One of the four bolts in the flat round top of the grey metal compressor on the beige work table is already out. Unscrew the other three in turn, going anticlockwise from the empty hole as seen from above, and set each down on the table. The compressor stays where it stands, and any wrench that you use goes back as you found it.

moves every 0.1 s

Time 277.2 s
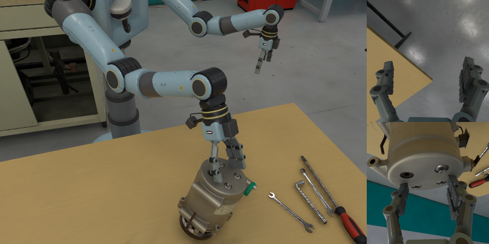C541 R528646372526587458567515573066e456623445 L587668538498600501548500588104e521636573

R498514509508475507500
R498514510508475508500
R497514511508475508500
R497514511507474509500
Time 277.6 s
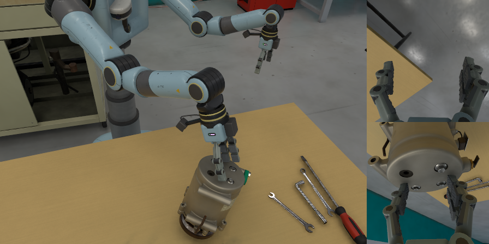C541 R527646376528592475536514592066e455618442 L587668538498600501548500588104e521636573

R496514511506474509500
R496514511506474509500
R495514511506474509500
R494513511505474509500
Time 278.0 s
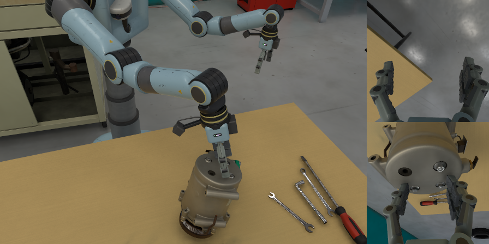C541 R526647380524596488500513599065e457612440 L587668538498600501548500588104e521636573

R493513512504474509500
R493513511503475509500
R493513511503476509500
R493513510502476509500
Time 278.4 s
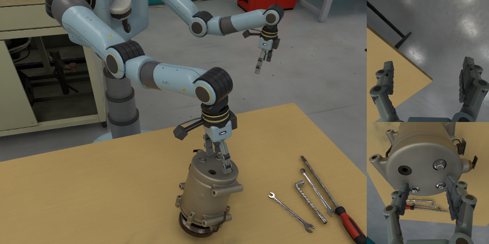C541 R524647383515599495465510593065e459607441 L587668538498600501548500588104e521636573

R492513510502477508500
R492512509501478508500
R492512509501479507500
R492512508501480507500
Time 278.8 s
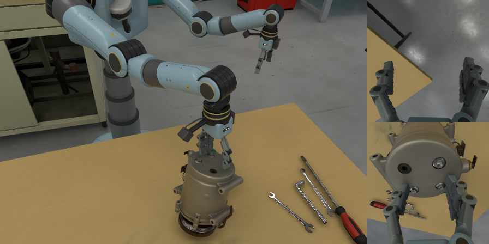C541 R521648386507600496439508579065e460606442 L587668538498600501548500588104e521636573

R492512507501482506500
R492512507500483506500
R493512506500484505500
R493511506501486504500
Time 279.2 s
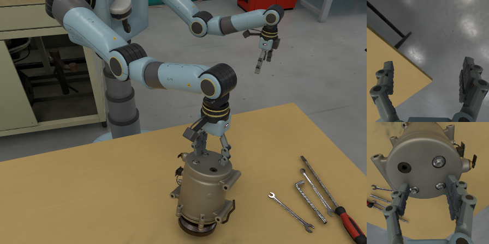C541 R519648388501600493422505562065e460610443 L587668538498600501548500588104e521636573

R494511505501488504500
R496508505502492503500
R499504504502497502500
R500500504
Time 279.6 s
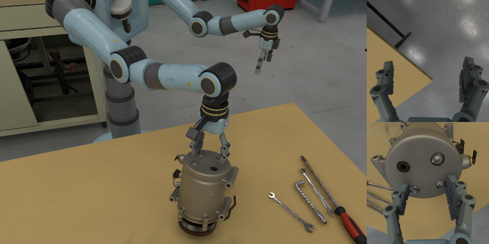C541 R518648389499600493417503555064e460612444 L587668537498600501548500588104e521636573

R501495505
R501487506
R502481506
R501486504
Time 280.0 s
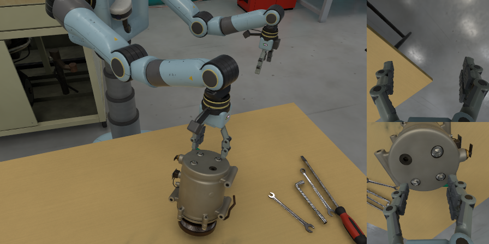C541 R518644391499600494417503555066e461611444 L587668537498600501548500588104e521636573

hold
R499499501
hold
hold
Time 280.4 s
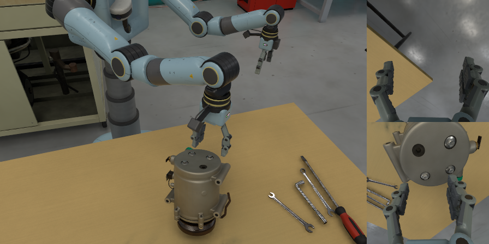C541 R518643391499600494417502555066e461610444 L587668537498600501548500588104e521636573

hold
R500500500
hold
hold
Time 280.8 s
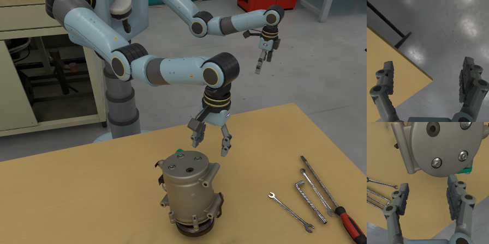C541 R518643391499600494417502555066e461610444 L587668537498600501548500588104e521636573

R511498503501513494470 L502509479492498498460
R522497505502526487500 L505518458484496495460
R528495506503534484500 L505523444479494495460
R527495506505534484500 L504520442477493495460
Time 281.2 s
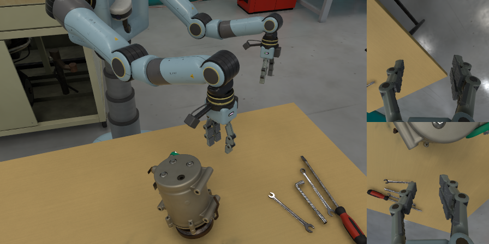C541 R527642393513599495442512580036e461611444 L589675521503598481543516589072e519637571

R527492507507534484500 L502516440476491497460
R527492508509534484500 L500512440474489498460
R526495507509534484500 L499507440473487500460
R526500506508535486500 L498505442472485501465
